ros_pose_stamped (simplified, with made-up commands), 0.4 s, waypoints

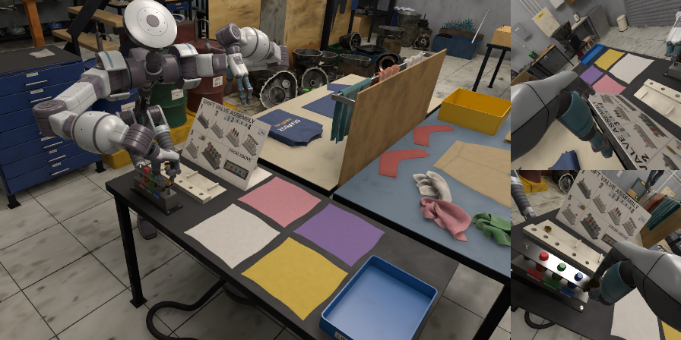R 814 -209 133, 0 0 -100, -29 96 0, 10, tips 20 37 153, 24 80 156, 9 55 88. L 637 193 344, 0 0 -100, -100 0 0, 119, tips 22 14 152, 30 -130 154, 6 -130 154. Base. Camera 1962 -606 941, -69 48 -53, 54 84 5
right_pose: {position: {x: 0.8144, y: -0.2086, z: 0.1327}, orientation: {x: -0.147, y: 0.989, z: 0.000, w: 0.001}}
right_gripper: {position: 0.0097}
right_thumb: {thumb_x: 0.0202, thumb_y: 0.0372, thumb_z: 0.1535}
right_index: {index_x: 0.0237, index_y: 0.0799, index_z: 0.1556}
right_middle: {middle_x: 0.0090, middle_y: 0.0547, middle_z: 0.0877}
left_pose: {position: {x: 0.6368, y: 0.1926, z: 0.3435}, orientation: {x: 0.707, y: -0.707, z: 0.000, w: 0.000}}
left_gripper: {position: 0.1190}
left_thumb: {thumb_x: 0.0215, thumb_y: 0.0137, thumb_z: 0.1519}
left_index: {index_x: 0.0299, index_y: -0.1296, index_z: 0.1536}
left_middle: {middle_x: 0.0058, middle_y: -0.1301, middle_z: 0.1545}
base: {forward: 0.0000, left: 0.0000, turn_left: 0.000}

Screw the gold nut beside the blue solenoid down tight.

right_pose: {position: {x: 0.8143, y: -0.2087, z: 0.1329}, orientation: {x: -0.146, y: 0.989, z: 0.000, w: 0.001}}
right_gripper: {position: 0.0121}
right_thumb: {thumb_x: 0.0083, thumb_y: 0.0369, thumb_z: 0.1534}
right_index: {index_x: 0.0356, index_y: 0.0806, index_z: 0.1556}
right_middle: {middle_x: 0.0090, middle_y: 0.0546, middle_z: 0.0878}
left_pose: {position: {x: 0.6369, y: 0.1925, z: 0.3436}, orientation: {x: 0.707, y: -0.707, z: 0.000, w: 0.000}}
